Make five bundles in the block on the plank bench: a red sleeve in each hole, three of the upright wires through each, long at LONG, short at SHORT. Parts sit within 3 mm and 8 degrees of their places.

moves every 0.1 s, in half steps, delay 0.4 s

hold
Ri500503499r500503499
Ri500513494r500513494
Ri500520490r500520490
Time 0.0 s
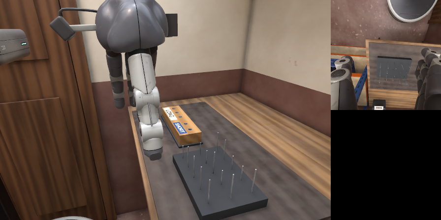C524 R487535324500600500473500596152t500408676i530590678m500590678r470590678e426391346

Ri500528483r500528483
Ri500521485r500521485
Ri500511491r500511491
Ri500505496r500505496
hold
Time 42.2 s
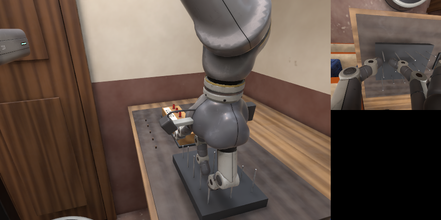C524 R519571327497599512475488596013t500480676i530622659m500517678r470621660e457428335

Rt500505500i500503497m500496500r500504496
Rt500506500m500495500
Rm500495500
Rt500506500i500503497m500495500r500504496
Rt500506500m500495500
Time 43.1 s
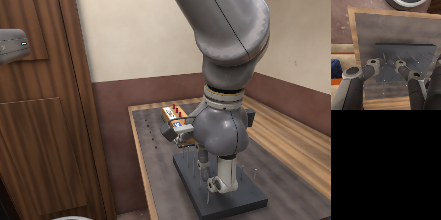C524 R519573327497599512475488596002t500486676i530621660m500512678r470620661e458430334

R500484500t500507497i500492506m500490496r500494505
R500468500i500492506r500495503
R500444502i500492505r500497502
R499424506i500492505r500497502
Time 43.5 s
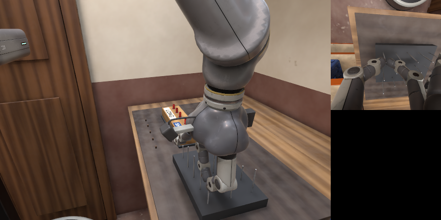C524 R519573327497599512475488596000t500488676i530620661m500510678r470618663e458430334

R497412521i500493504r500494504
R495412537i500492504r500495503
R494428561
R493450582i500494503r500498501e483458553
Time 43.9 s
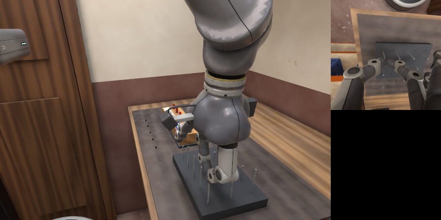C524 R519568327497599512475488596000t500488676i530612667m500510678r470610669e456425335

R491474594i500494503r500497501
R492490602
R490502602r500497502
R489508600r500495502
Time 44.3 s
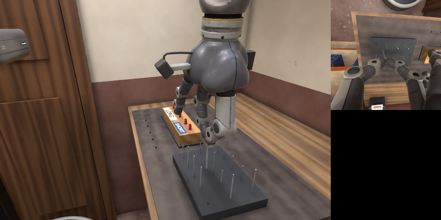C524 R518548335498599512475488596000t500488676i530601673m500510678r470605672e448412341

R489510600
R490510602r500498501
R489510600r500497501
R489512600
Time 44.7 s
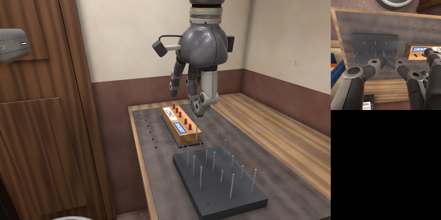C524 R515545357497599512475488596000t500488676i530595676m500510678r470602673e447407353

R490512602
R490510602
R490510602e502508558
R489510600e500510561
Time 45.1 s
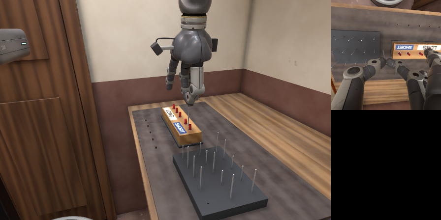C524 R513547380497599511475488596000t500488676i530595676m500510678r470597675e448406363

R489510600
R489510600
R489510600
R489512600
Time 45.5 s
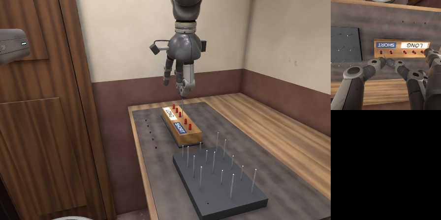C524 R510549403497599512475488596000t500488676i530595676m500510678r470594676e449408376

R491512598
R492512588
R492514564
R495516539
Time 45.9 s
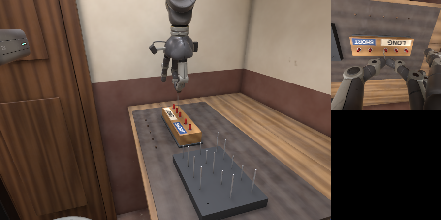C524 R508552425497599511475488596000t500488676i530595676m500510678r470594676e449411388

R498508516
R501502504
hold
hold
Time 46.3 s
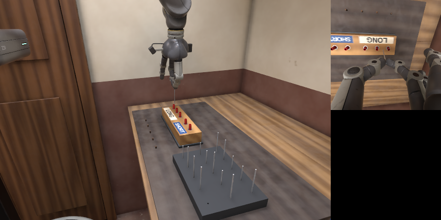C524 R506555444497599511475488596000t500488676i530595676m500510678r470594676e449416399

R498502502
R497504506
R497504510
R497502510
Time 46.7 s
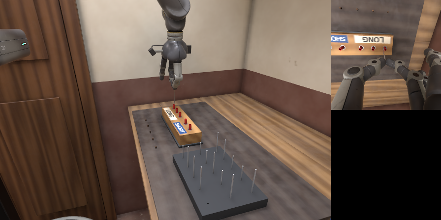C524 R506556447497599512475488596000t500488676i530595676m500510678r470594676e449418400

R499502506
R500504502
R500508500
R500510500
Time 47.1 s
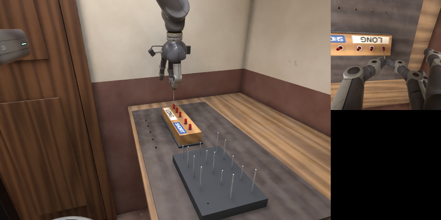C524 R505557448497599512475488596000t500488676i530595676m500510678r470594676e449418401

hold
R500502498
R500500498
hold
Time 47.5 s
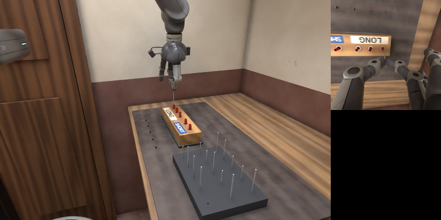C524 R505558449497599512475488596000t500488676i530595676m500510678r470594676e450419402

R500502500
R502514502
R502528502
R500542502
R500548502t500505498m500492497
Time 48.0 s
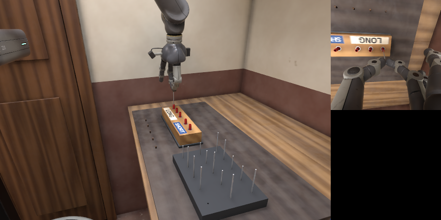C524 R505559449497599512475488596000t500488676i530595676m500510678r470594676e450419402

R500544500t500502499m500497499
R500534500t500499500m500501500
R500518498t500498500m500502500
Rt500496500m500503500
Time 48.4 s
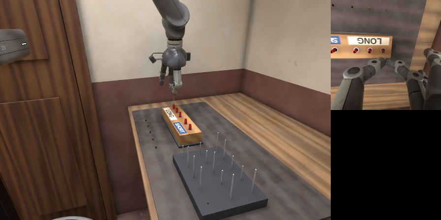C524 R505565449497599512475488596000t500488676i530595676m500510678r470594676e452423403

Rt500496500m500504500
Rt500495500i500514492m500505500r500514493
Rt500496500i500519489r500520489
R500498500i500523485r500522486
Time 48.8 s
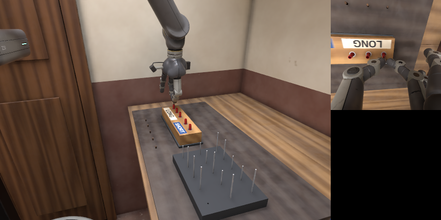C524 R505572449497599512475488596001t500487676i530595676m500512678r470594676e455429404

R500482500i500517488r500516489
R501466494i500511492r500511491
R507456463i500506495r500506495e487464480
R515454429r500502498
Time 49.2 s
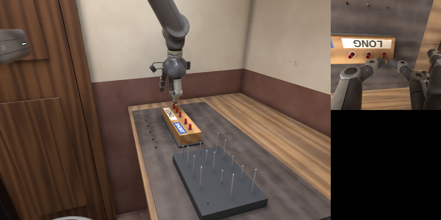C524 R505572449497599512475488596009t500483676i530602673m500516678r470602673e455428404

R520468409
R522486396r500505496
R522498396
R522502396r500503497
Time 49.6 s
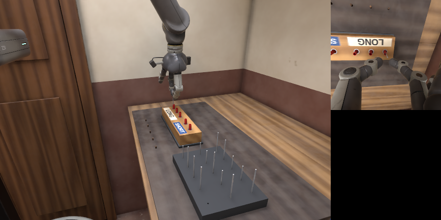C524 R506566446497599512475488596013t500481676i530623658m500517678r470621661e453423402

R522504394
R524506392
R524506394
R522506396
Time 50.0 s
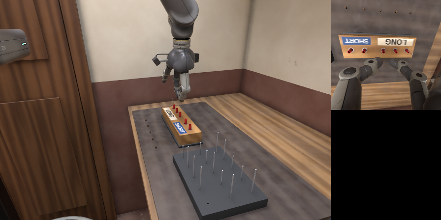C524 R510562427497599512475488596013t500481676i530624657m500517678r470623659e454418388

R522504396
R522504394e507510449
R522506394
R524506396
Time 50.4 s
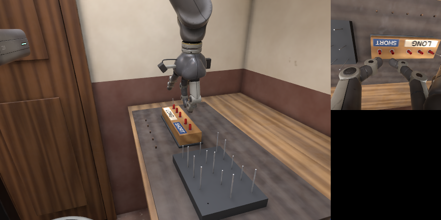C524 R516563400497599512475488596013t500481676i530624657m500517678r470625657e457418374

R524504394
R522504394
R520506394
R524506394
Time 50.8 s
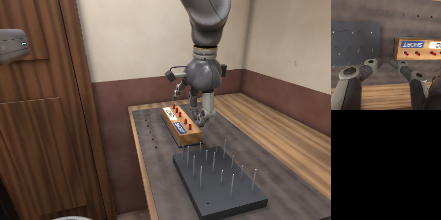C524 R522564377497599512475488596013t500481676i530624657m500517678r470625657e459421361

R523506398
R520508407
R515512429
R510514456
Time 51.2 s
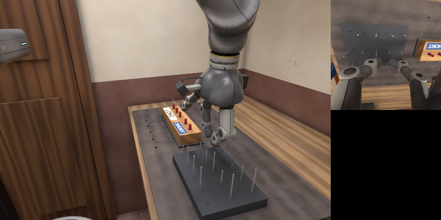C524 R526565356497599512475488596013t500481676i530624657m500517678r470625657e460426348

R506508481
hold
hold
hold
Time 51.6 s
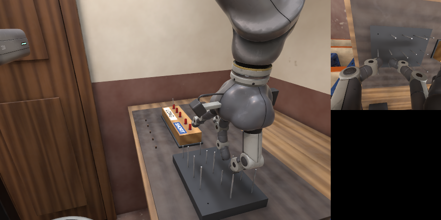C524 R531567333497599512475487596013t500481676i530624657m500517678r470625657e461433338

R500510500
R500520500
R500524500
R502522500
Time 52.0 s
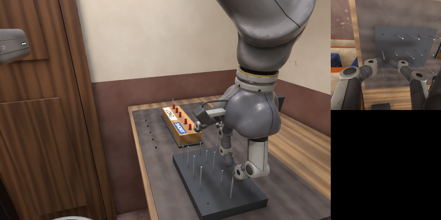C524 R532568330497599512475488596013t500481676i530624657m500517678r470625657e461434336

R500514500
R500504500
hold
Rt500504500m500496500
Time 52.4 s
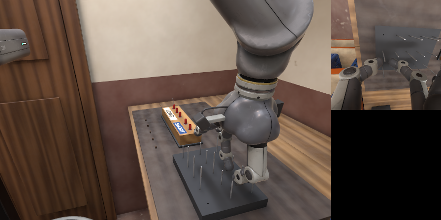C524 R532571330497599512475488596013t500481676i530624657m500517678r470625657e462437336

Rt500505500m500495500
Rt500505500m500495500
Rt500505500m500495500
Rt500505500m500495500
Rt500505500m500495500
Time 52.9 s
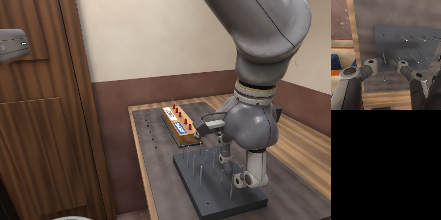C524 R532573330497599512475488596012t500481676i530624657m500516678r470625657e463438336

Rt500501499m500497498
Rt500503498i500496504m500492496r500495504
R500498500t500505497i500493506m500489495r500493506
R500484500t500506497i500493506m500490496r500492506
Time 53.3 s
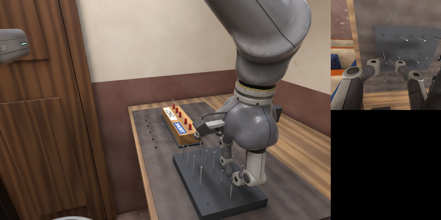C524 R532573330497599512475488596001t500487676i530624657m500511679r470625657e463438336

R500466500t500507497i500492506r500492506e493476511
R499438504i500492506r500492506
R495418511i500492506r500492505
R494412529t500506498i500492505r500492505
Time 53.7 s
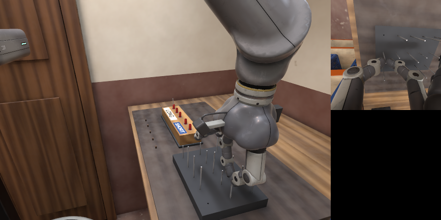C524 R532573330497599512475488596000t500488676i530621660m500509678r470621660e463438336

R487418554i500492505r500492505
R483440581i500493504r500492505
R479464598i500493504r500492505
R477486602r500492504
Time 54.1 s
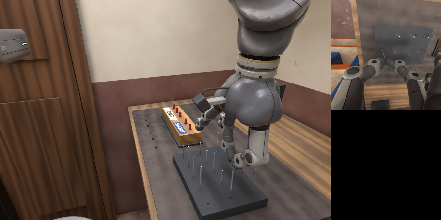C524 R532560331498599512475488596000t500488675i530612667m500509678r470611667e459429338

R478500604
R478508606i500497501r500496502
R478508606
R476508604i500497501r500498501
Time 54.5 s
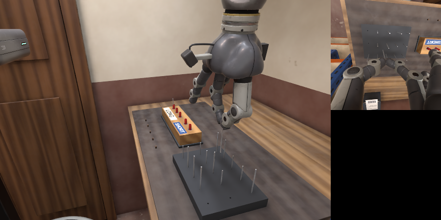C524 R528547348498599512475488596000t500488676i530603673m500509678r470601673e454416347

R476508604i500496501
R478508604e498494559
R478508606
R476508606
